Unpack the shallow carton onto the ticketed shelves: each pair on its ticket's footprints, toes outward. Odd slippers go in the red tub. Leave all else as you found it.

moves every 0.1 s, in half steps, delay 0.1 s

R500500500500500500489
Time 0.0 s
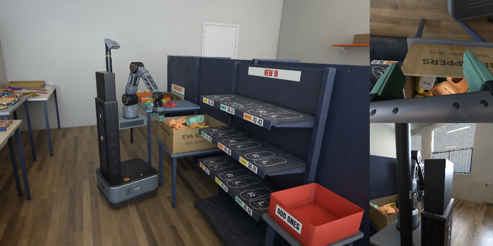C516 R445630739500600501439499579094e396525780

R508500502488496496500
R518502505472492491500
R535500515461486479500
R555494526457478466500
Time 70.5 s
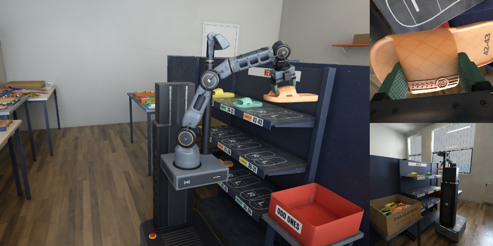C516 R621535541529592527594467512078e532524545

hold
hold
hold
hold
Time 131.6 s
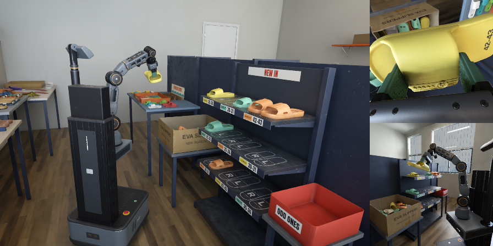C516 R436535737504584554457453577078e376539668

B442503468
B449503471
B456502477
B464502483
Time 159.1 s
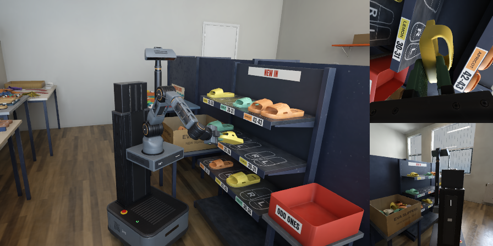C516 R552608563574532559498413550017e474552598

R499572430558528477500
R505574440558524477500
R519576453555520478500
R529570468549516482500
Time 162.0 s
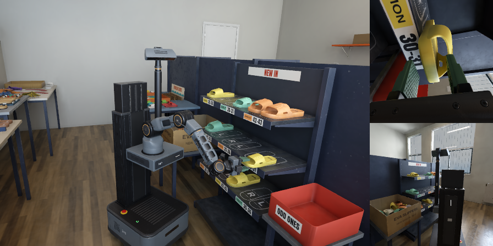C516 R592642560592502540502400500046e500586585

R456488481495500511500
R467458486491500518500
R496436498489500526500
R533444514485500535500
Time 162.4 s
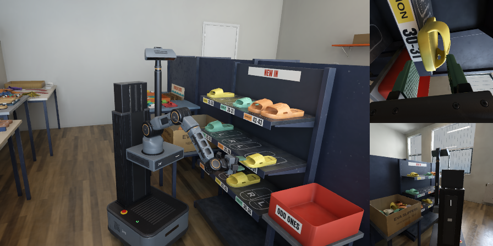C516 R586638557591510539509400503046e496579585

R559468525482502540500
R568488529482502536500
R565500527485502530500
R559502525491502518500
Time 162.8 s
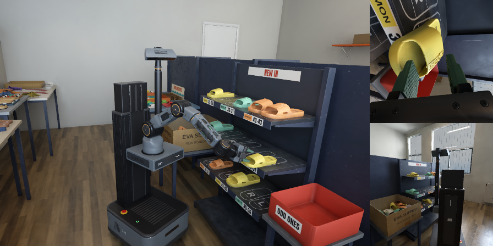C516 R596630561585538536535408515046e497572593

R556500523496500507500
R554500522
R554500522
R553500524
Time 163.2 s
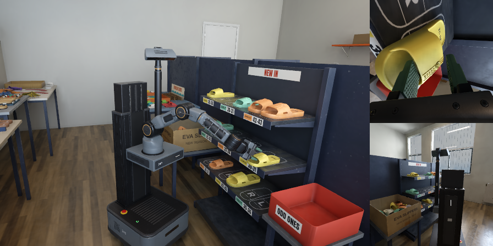C516 R608631566581547534543412519046e504577595

R548500521
R537498516
R524498510
R513500506
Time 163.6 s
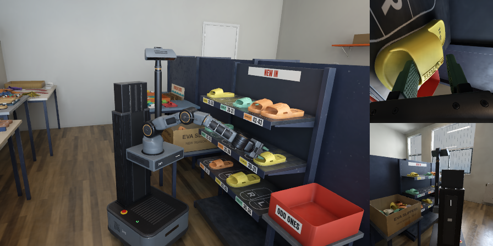C516 R619631571581547534543412518046e509584597

hold
hold
hold
E506500
E524501
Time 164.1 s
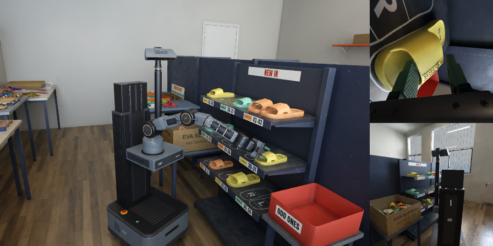C516 R620631572581547534543412518046e510585597

E553503
E585504
E614506
E637507
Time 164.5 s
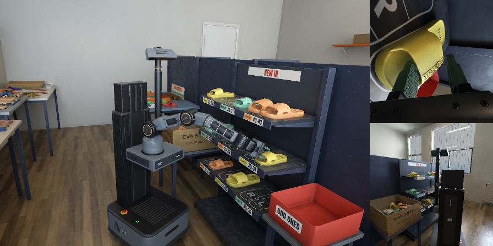C516 R620631572581547534543412518046e510585597

E652507
E658507
E655507
E642507
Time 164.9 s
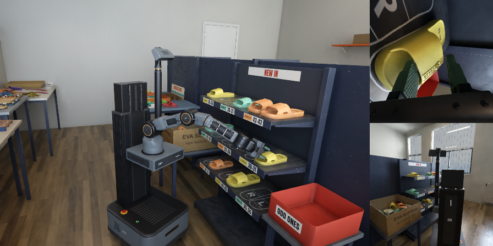C516 R620631571581547534543412518046e510585597

E621506
E593505
E559503
hold
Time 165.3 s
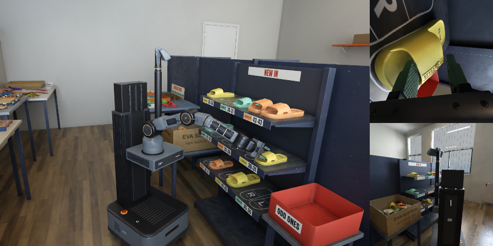C516 R620631572581547534543412518046e510585597

hold
hold
hold
hold
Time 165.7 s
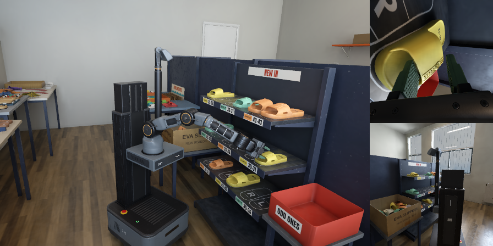C516 R620631572581547534543412518046e510585597

hold
R480494491
R458488480
R439476473
R429468474497498501500
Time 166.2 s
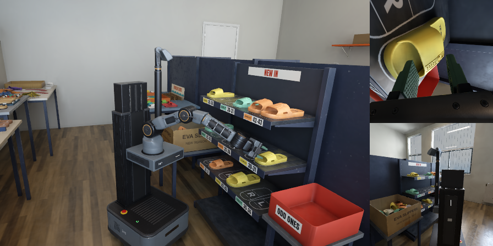C516 R614629569582547534543412518046e507582597

R414454479491492501500
R404440488487486501500
R404428505483480500500
R410420524477476500500
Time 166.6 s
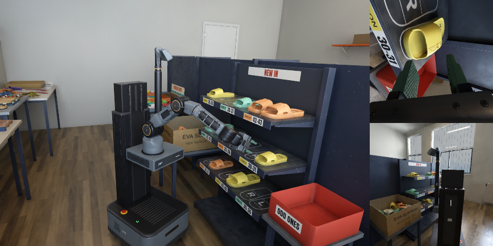C516 R595618565579549536541413527046e496567597

R423414542471472498500
R434412557469468497500
R446410565468466495500
R454408573467466492500
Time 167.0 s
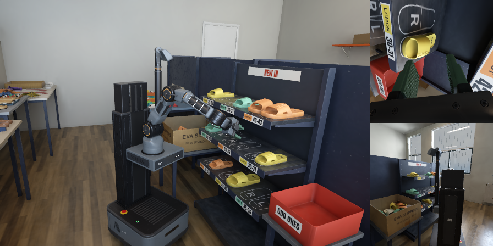C516 R579600575572555541531421553046e482552606

R464408581466466489500
R473410586464466487500
R482410589465466485500
R490412592466466483500
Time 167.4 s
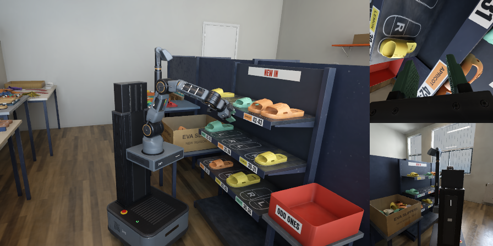C516 R572580592567560543508436577046e471544618

R501416596466466481500
R508420599467468479500
R516428602468468476500
R521434606472468473500
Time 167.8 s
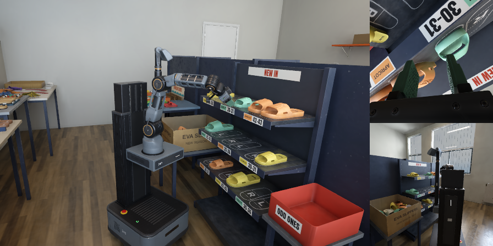C516 R573562613566561544480459589046e465540627

R528444610476468474500
R531452614477468475500
R531464607480470478500
R529474596485474482500
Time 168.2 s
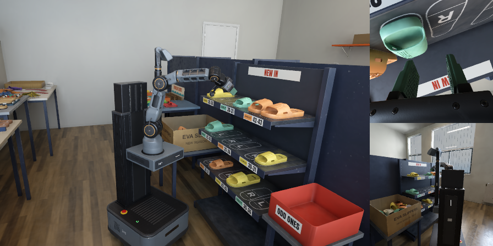C516 R579551637566558548453482586046e464540631

R523482577488480485500
R516490559492486488500
R507494532496492494500
hold
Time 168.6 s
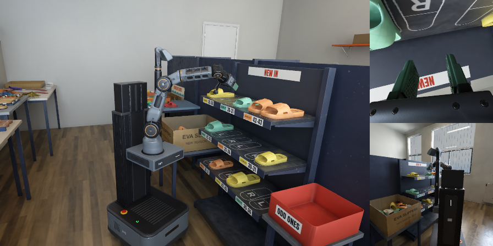C516 R583548653565555552440495580046e469541633

R501500498
hold
hold
hold
B498500503
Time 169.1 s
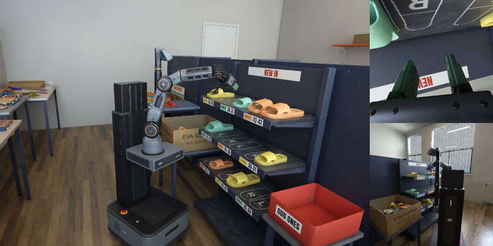C516 R583548653564555553440495580046e469541634

B493500512
B486500525
R499498504 B478499538
B471499550
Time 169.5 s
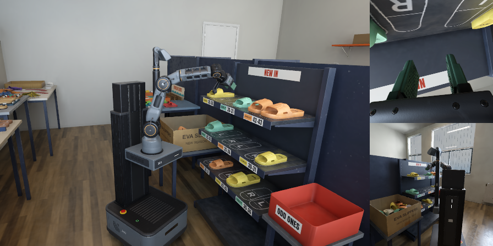C516 R579548662562555556436494577046e467541636

R498500504 B465498559
B461498566
R496500503 B458497571
R497498501 B455497574
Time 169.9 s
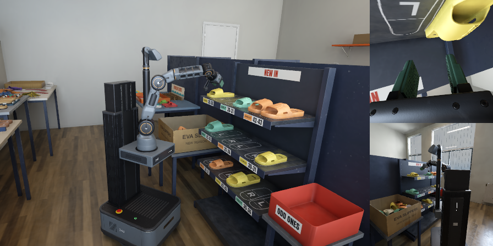C516 R561548697551555566423494564046e457541650

B454497576
B455497575
B458497572
B461497566
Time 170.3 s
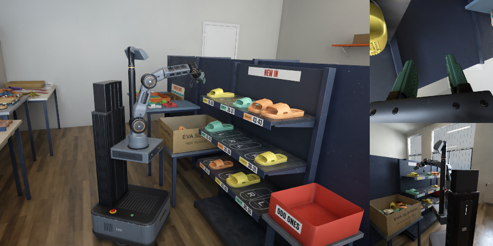C516 R529547735534555576411495544046e438541665

B465498557
R502500499 B470498548
B477499537
R503500498 B484499526
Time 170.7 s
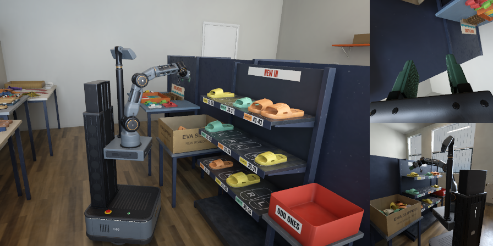C516 R501547758521555581404495529046e422541674

B492499512
R502500496 B501499508
R503502498 B511500516
B520500534
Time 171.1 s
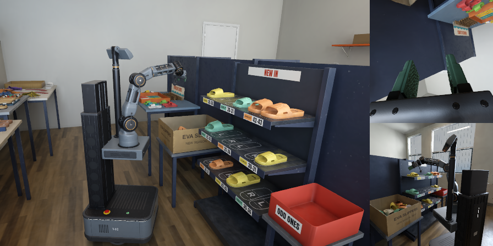C516 R495547761518555581403495525046e418541676

R499502503 B529501551
R499500503 B536502563
B541502571
B543503574
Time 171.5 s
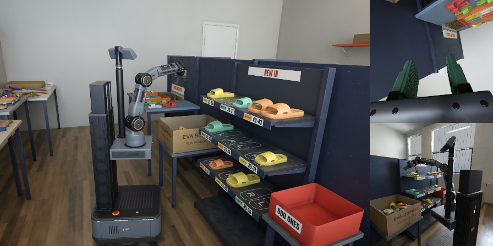C516 R493548777506555583401494511046e427541680

B543503574
R498500501 B541503570
B536502560
B529502549
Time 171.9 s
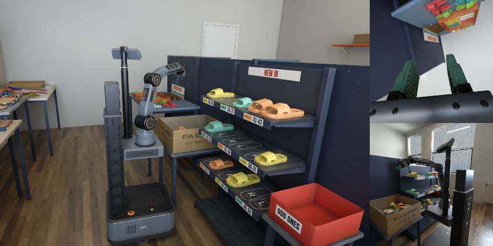C516 R485548799488555582401494490046e442541690

B521501534
R500498498 B511501517
R502498498
R502498498
